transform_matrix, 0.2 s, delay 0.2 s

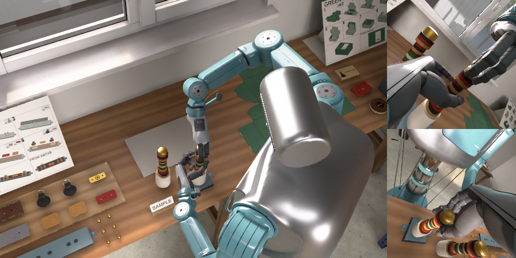R 351 -112 229, 0 0 -100, -64 77 0, 45, tips 14 16 124, 24 76 125, 6 76 125. L 352 -108 171, -13 -99 -4, -99 13 0, 28, tips 15 -17 124, 15 -76 125, 6 -43 70. Base. Camera -52 675 1558, 29 -51 -81, -84 -54 4
right matrix: -0.767 -0.641 0.002 0.351 -0.641 0.767 -0.001 -0.112 -0.001 -0.002 -1.000 0.229; gripper: 0.045; thumb: 0.014 0.016 0.124; index: 0.024 0.076 0.125; middle: 0.006 0.076 0.125
left matrix: -0.005 -0.991 -0.131 0.352 -0.037 0.132 -0.991 -0.108 0.999 0.000 -0.037 0.171; gripper: 0.028; thumb: 0.015 -0.017 0.124; index: 0.015 -0.076 0.125; middle: 0.006 -0.043 0.070
base: 0.000 0.000 0.000

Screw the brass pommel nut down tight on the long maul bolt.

right matrix: -0.767 -0.641 0.002 0.351 -0.641 0.767 -0.001 -0.112 -0.001 -0.002 -1.000 0.236; thumb: 0.015 0.017 0.124; index: 0.023 0.076 0.125
left matrix: -0.005 -0.991 -0.132 0.352 -0.037 0.132 -0.991 -0.108 0.999 0.000 -0.037 0.171; gripper: 0.029; index: 0.015 -0.077 0.125; middle: 0.006 -0.043 0.074
